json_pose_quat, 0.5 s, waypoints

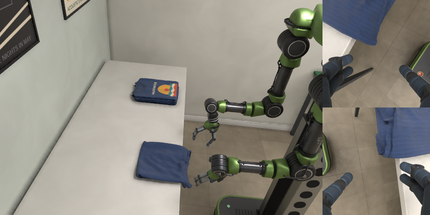R 438 -154 66, 40 24 -88, 91 -7 40, 82, tips 0 -50 145, 12 49 147, -12 49 147. L 430 154 66, 40 -19 -89, -85 -43 -29, 81, tips 0 49 146, 12 -48 147, -12 -48 147. Base. Camera 631 1045 1175, 4 -80 -59, -99 -9 5
{"right": {"position": [0.438, -0.154, 0.066], "rotation": [0.057, 0.692, 0.680, 0.236], "gripper": 0.082, "thumb": [0.000, -0.050, 0.145], "index": [0.012, 0.049, 0.147], "middle": [-0.012, 0.049, 0.147]}, "left": {"position": [0.430, 0.154, 0.066], "rotation": [0.031, -0.815, 0.533, -0.228], "gripper": 0.081, "thumb": [0.000, 0.049, 0.146], "index": [0.012, -0.048, 0.147], "middle": [-0.012, -0.048, 0.147]}, "base": [0.000, 0.000, 0.000]}

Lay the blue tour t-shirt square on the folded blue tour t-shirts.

{"right": {"position": [0.453, -0.167, 0.051], "rotation": [0.048, 0.525, 0.799, 0.288], "thumb": [0.000, -0.051, 0.145]}, "left": {"position": [0.450, 0.166, 0.051], "rotation": [0.043, -0.609, 0.740, -0.282], "thumb": [0.000, 0.050, 0.146], "index": [0.012, -0.049, 0.147], "middle": [-0.012, -0.049, 0.147]}}
